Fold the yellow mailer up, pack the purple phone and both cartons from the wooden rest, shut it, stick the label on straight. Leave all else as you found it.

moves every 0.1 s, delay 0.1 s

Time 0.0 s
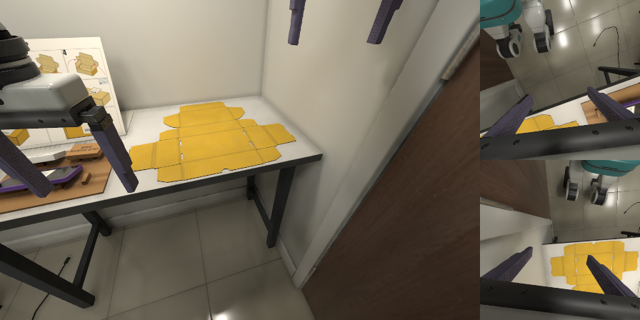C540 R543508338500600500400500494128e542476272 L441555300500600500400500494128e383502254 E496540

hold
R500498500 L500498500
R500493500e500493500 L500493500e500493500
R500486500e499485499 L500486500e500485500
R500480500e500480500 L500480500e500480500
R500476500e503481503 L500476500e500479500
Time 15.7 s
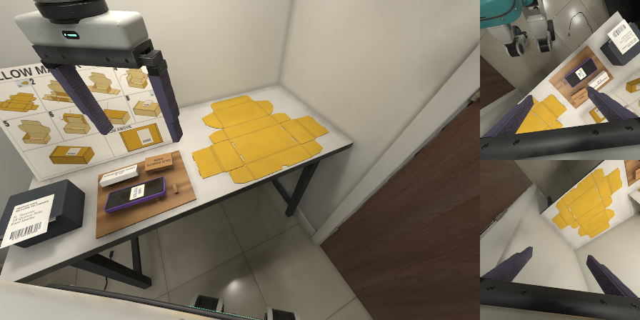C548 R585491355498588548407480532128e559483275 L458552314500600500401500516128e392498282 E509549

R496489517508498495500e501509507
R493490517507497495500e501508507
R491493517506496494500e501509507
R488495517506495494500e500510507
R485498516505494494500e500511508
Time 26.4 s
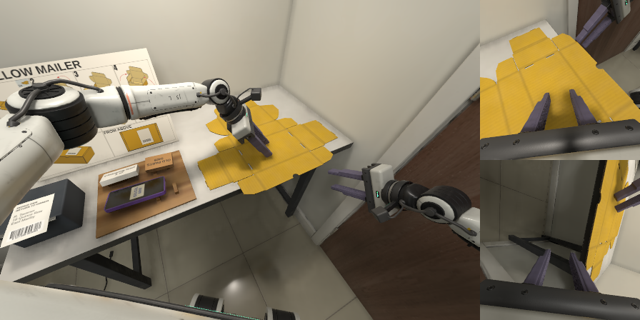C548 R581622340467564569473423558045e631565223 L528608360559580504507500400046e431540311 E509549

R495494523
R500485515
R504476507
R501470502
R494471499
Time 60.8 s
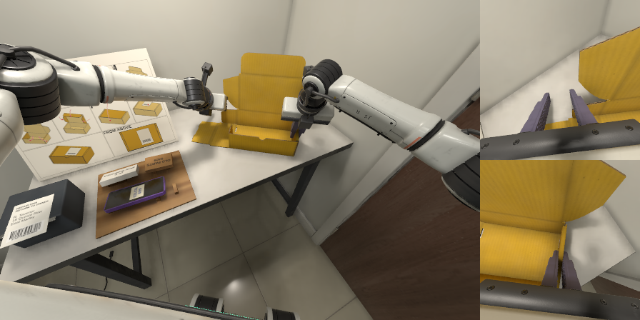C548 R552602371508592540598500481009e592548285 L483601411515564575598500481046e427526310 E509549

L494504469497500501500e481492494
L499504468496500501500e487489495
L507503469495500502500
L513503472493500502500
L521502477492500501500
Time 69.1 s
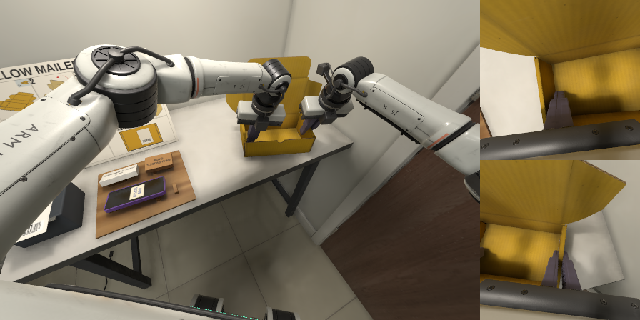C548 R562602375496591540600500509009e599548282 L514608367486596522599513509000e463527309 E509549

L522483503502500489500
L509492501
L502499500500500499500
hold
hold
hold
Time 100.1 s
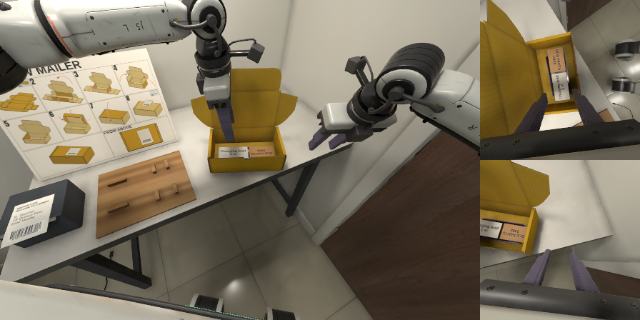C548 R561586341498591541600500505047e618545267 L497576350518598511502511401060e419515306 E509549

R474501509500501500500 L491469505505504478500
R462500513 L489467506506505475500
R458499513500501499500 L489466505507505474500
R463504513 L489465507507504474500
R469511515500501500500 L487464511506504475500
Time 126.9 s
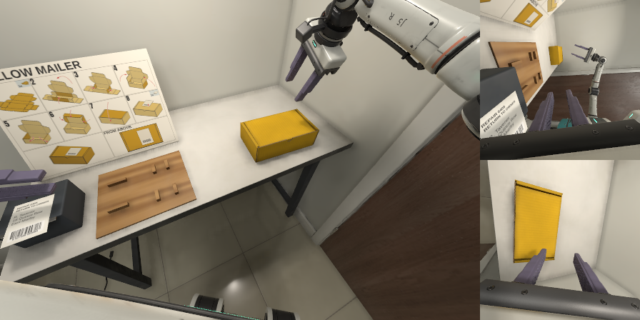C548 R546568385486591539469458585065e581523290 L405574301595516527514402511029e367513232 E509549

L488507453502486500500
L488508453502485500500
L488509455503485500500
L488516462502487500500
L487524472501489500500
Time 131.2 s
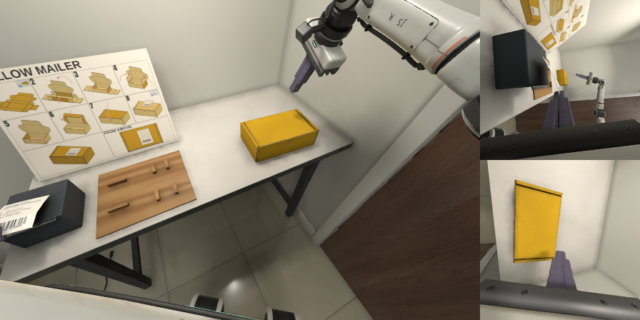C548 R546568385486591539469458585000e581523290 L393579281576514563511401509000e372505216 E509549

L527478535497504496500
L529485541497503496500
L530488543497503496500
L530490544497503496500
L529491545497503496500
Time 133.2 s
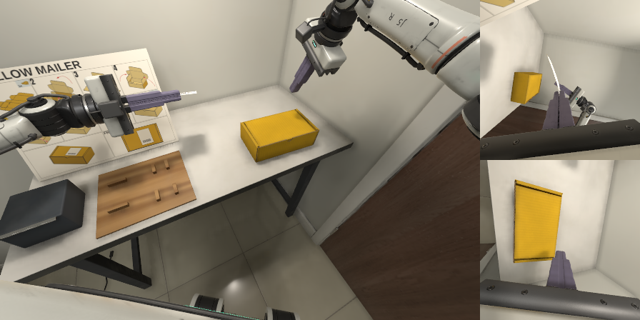C548 R546568385486591539469458585000e581523290 L468557359589507545491406532000e372547263 E509549

L553513505498497500500
L553514504498497500500
L554514503499497500500
L554514503499497500500
L554515503498498501500
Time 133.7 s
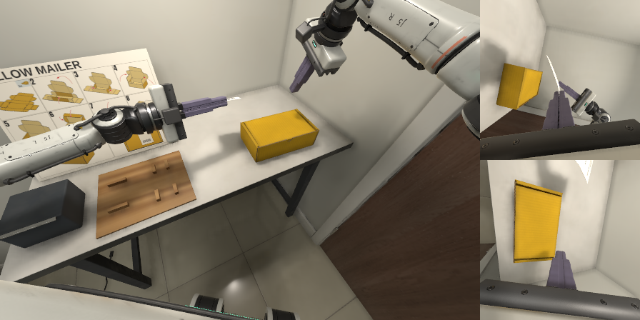C548 R546568385486591539469458585000e581523290 L497563362586507550488407534000e383554279 E509549

L554515503498498501500
L553515503498497501500
L553515503498497501500
L552515503498497501500
L551516503498497500500
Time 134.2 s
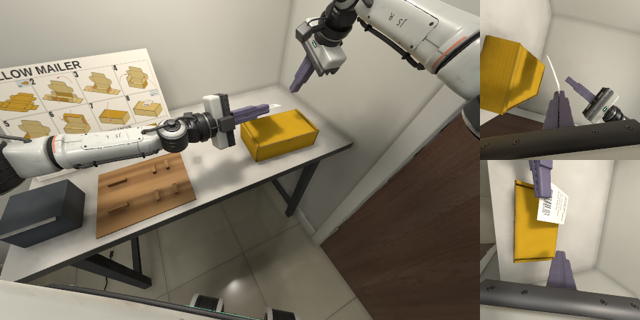C548 R546568385486591539469458585000e581523290 L526571363584509553486408537000e402553297 E509549

L540520502
L523526501500499501500
R497507501 L510527500500499501500
R492520501 L504523500
R488530501500499500500 L501518500
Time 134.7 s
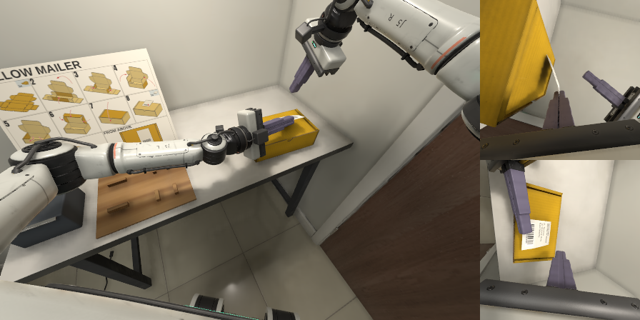C548 R546569385486591539469458585000e581523290 L544582364582510556485409538000e419563302 E509549

R487533500 L500515500
R488532500 L500511500
R489530501500499500500
R492525501
R497519500
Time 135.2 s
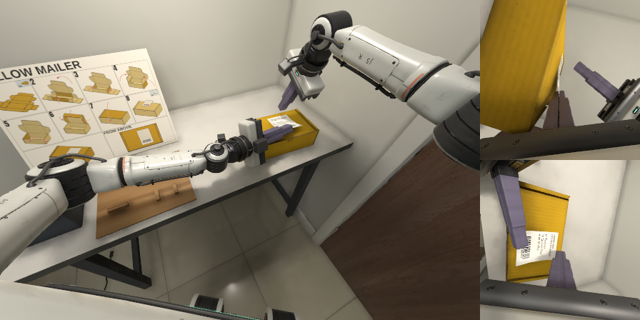C548 R539587386485591539467459585000e579533291 L544589364582510556485409538000e420569299 E509549

R499514500
R500512500
R500508501
R500506501 L500501499
R500506501500500500500
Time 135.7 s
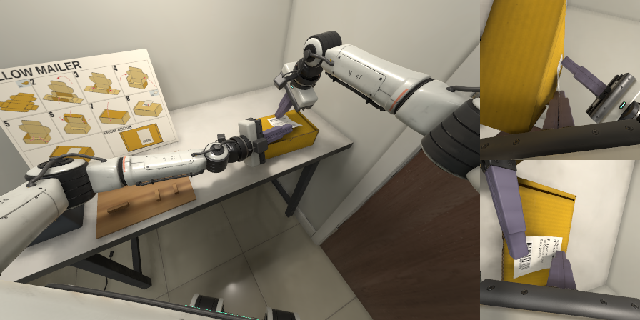C548 R538593386485591539468458585000e579535291 L544589365582510556485409538000e420569299 E509549

hold
hold
L500500499500500500510
L500500499500500500508
hold
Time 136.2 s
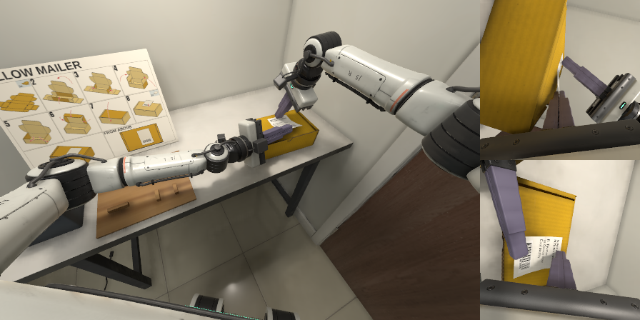C548 R538593386485591539468458585000e579535291 L544589365582510556485408538000e420569299 E509549

hold
hold
hold
hold
hold
L502501497
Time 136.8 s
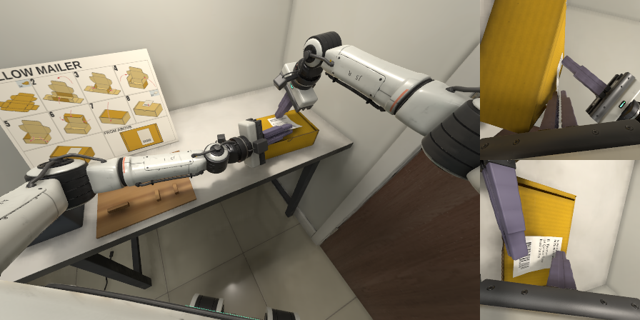C548 R538593386485591540468458585000e579535291 L544589364582510556485408538006e420569299 E509549

L505500489
L507500484
L507499483
L508502484499500502500
L509508486498500504500
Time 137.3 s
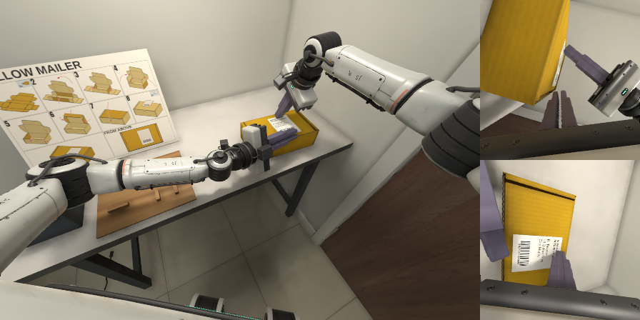C548 R538593386485591540468458585000e579535291 L547588357582510556486409538006e420569299 E509549

L509515489496501508500
L509522493494501512500
R502506496 L506520500495500512500
R505506489 L500514508497500508500
R508507481 L498507509498500504500
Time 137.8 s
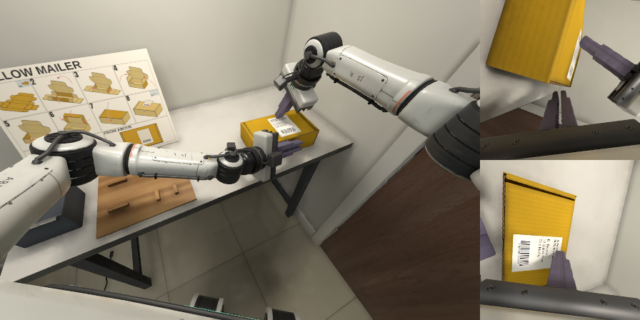C548 R539593385485590540468457584000e580535291 L551597353579528555501410544006e426559305 E509549

R509507479
R509508478
R510508478
R510508477
R510509478
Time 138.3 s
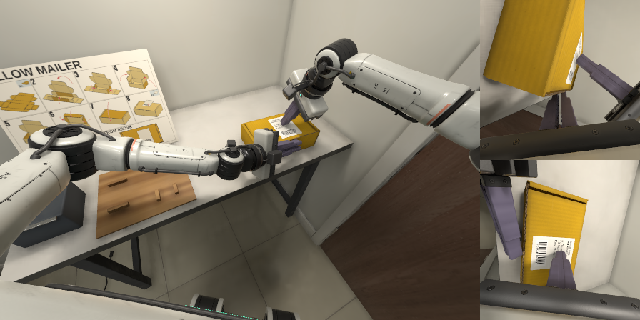C548 R543593374484590541468456584000e596537285 L551597354579530554503411545006e426556307 E509549

R510509478
R510509477
R508503481
R505492489
R502481496
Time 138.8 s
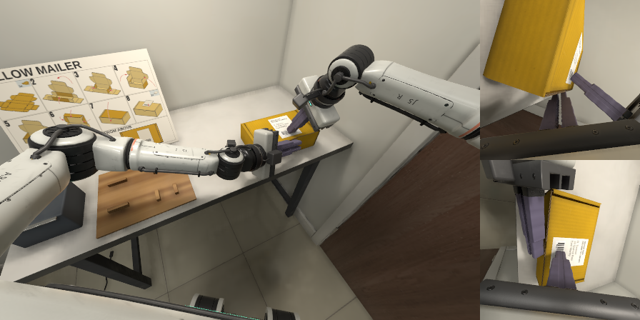C548 R546592366485590540468457585000e603536280 L550598355579530554503411545006e426556307 E509549

R500474500
R500480500
R500490500
hold
R500500500
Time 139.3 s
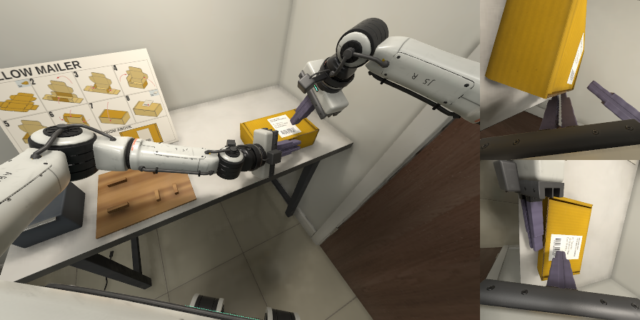C548 R546584365485591539468458585000e603532281 L550598355578530554503411545006e426556307 E509549

hold
R505490500500500500540 L498498492500500500540
R515471501500500500540 L494495479500500500540e491496499
R522458501500500500540 L490490469500500500540e486493499
R524455501500500500540 L487484467501500500540e484491498
R524455502500500500540 L484478470500500500540
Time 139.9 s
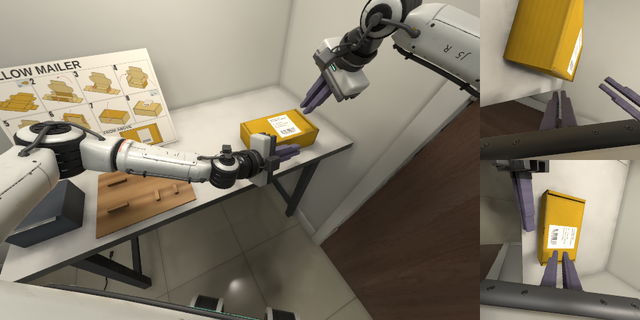C548 R553570366485591539468458585022e605527279 L547594345578530554503411545017e423554306 E509549

R523455502500500500528 L482469474500500500522
R518466501 L481465476
R509484500 L481464477
L485472483
L493487492
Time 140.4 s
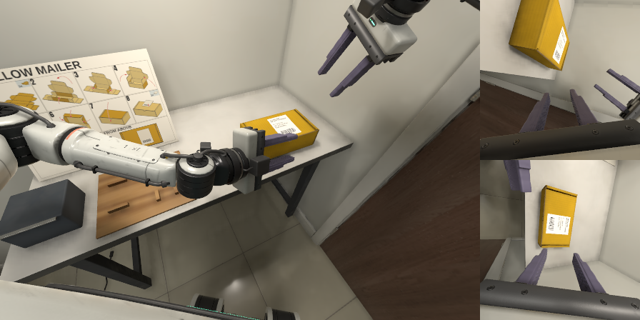C548 R562554366485591539467458585060e606519278 L536576331578530555503411545049e410542304 E509549

hold
hold
hold
hold
L500500500
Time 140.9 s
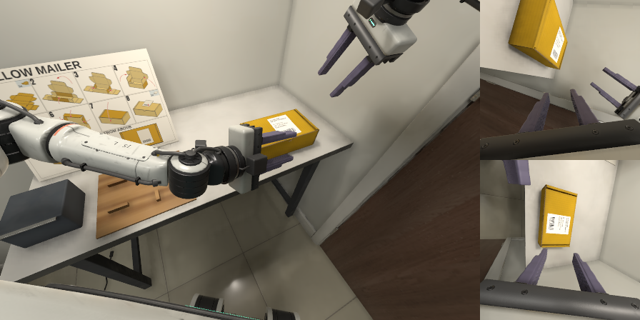C548 R562554366485591539468458585060e606519278 L536576331578530555503411545049e410542304 E509549

hold
hold
hold
hold
hold
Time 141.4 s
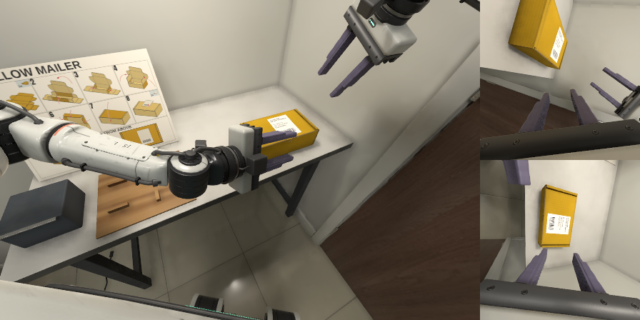C548 R562554366485591539468458585060e606519278 L536576331578530555503411545049e410542304 E509549

done
